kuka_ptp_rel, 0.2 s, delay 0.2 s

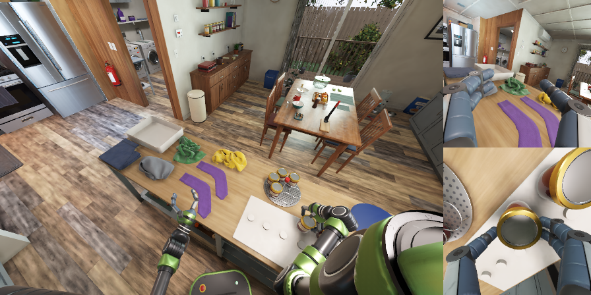R joints 59 -3 99 38 -85 107, 338 -516 971, -1 -1 -100, -96 -26 1, 64, tips 0 -38 145, 12 43 146, -12 43 147. L joints -12 -24 96 144 -36 -57, 498 144 1113, 98 15 17, 13 -99 11, 76, tips 0 47 145, 12 -46 147, -12 -47 147. Torso joints 826. Base. Camera 112 -10 1834, 70 -8 -71, -11 -99 0

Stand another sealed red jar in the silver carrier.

R: PTP_REL {A1 -0.11, A2 0.10, A3 1.79, A4 -0.10, A5 -1.41, A6 1.23}
R: GRIP(49.1)
R: SET_thumb({thumb_x 0.0, thumb_y -3.2, thumb_z 0.1})
R: SET_index({index_x 0.0, index_y 2.0, index_z 0.0})
R: SET_middle({middle_x 0.0, middle_y 2.0, middle_z 0.0})
